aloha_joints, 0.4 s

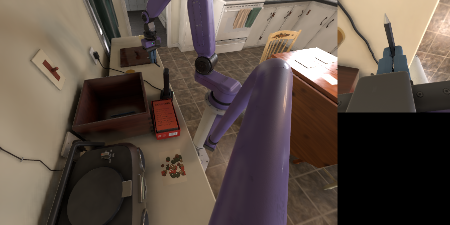R joints 15 -9 17 115 0 48 14, 455 -70 117, 0 0 -100, -35 -94 0, 7. Camera 18 477 518, 30 -51 -80, -86 -51 0
[0.259, -0.150, 0.290, 2.008, -0.001, 0.842, 0.252, 0.07]

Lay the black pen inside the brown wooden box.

[0.172, -0.240, 0.202, 1.941, 0.001, 0.998, 0.113, 0.00]
